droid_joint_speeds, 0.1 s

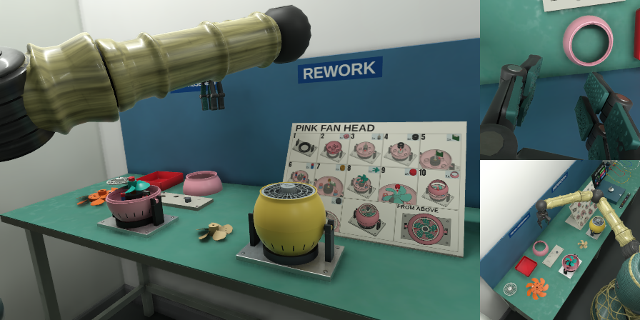R joints 119 67 72 89 101 99 -97, 737 -546 327, -1 0 -100, 88 48 -1, 50. Torso joints 626. Base. Camera -394 -492 366, 97 -12 -21, -13 -99 -7

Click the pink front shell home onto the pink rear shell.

[0.00, 0.00, 0.00, 0.01, -0.01, 0.00, 0.01, 0.56, 0.000, 0.023, 0.000, 0.20]
